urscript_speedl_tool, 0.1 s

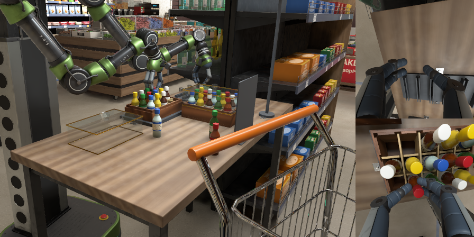R -97 348 1399, -4 99 -16, -54 -16 -83, 12, tips 0 -14 144, 12 13 146, -12 17 146. L 135 371 1726, -12 99 10, 73 16 -66, 32, tips 0 26 145, 12 -24 147, -12 -24 147. Base. Camera 1283, 1 32 95, 100 -3 0

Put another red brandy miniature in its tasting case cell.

speedl(in_tool([0.004, 0.015, -0.083, 0.00, 0.00, 0.00]), a=5) # right
rq_move(186) # right
set_thumb([0.000, -0.024, 0.005]) # right
set_index([0.000, 0.015, 0.000]) # right
set_middle([0.000, 0.015, 0.000]) # right
speedl(in_tool([0.000, 0.000, 0.000, 0.00, 0.00, 0.00]), a=5) # left
rq_move(189) # left
set_thumb([0.000, 0.000, 0.000]) # left
set_index([0.000, 0.000, 0.000]) # left
set_middle([0.000, 0.000, 0.000]) # left
set_base([0.000, 0.000, 0.00])
